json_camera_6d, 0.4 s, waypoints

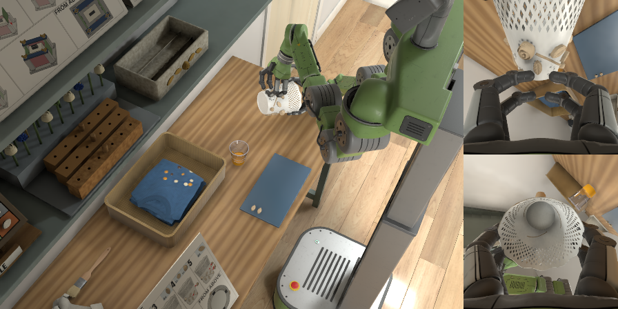R 227 -225 2029, -89 24 -39, 20 97 13, 112, tips 18 -65 147, 18 64 147, -18 64 147, -18 -62 147. L 137 -234 1937, -34 69 64, 43 72 -55, 20, tips 18 19 131, 18 -17 131, -18 -15 130, -18 14 130. Base. Camera 1606, 3 -62 -78
{"right": {"position": [0.227, -0.225, 2.029], "rotation": [-0.413, -0.033, 0.910, 0.202, 0.971, 0.127], "gripper": 0.112, "thumb": [0.018, -0.065, 0.147], "index": [0.018, 0.064, 0.147], "middle": [-0.018, 0.064, 0.147], "ring": [-0.018, -0.062, 0.147]}, "left": {"position": [0.137, -0.234, 1.937], "rotation": [0.840, -0.090, 0.536, 0.426, 0.720, -0.548], "gripper": 0.020, "thumb": [0.018, 0.019, 0.131], "index": [0.018, -0.017, 0.131], "middle": [-0.018, -0.015, 0.130], "ring": [-0.018, 0.014, 0.130]}, "base": [0.000, 0.000, 0.000]}

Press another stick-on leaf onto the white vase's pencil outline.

{"right": {"position": [0.227, -0.225, 2.028], "rotation": [-0.415, -0.033, 0.909, 0.199, 0.972, 0.126], "gripper": 0.097, "thumb": [0.018, -0.039, 0.150], "index": [0.020, 0.021, 0.148], "middle": [-0.016, 0.021, 0.148], "ring": [-0.016, -0.026, 0.148]}, "left": {"position": [0.140, -0.226, 1.938], "rotation": [0.839, -0.089, 0.536, 0.427, 0.719, -0.548], "gripper": 0.020, "thumb": [0.019, 0.019, 0.130], "index": [0.018, -0.018, 0.130], "middle": [-0.018, -0.018, 0.130], "ring": [-0.018, 0.017, 0.130]}, "base": [0.000, 0.000, 0.000]}
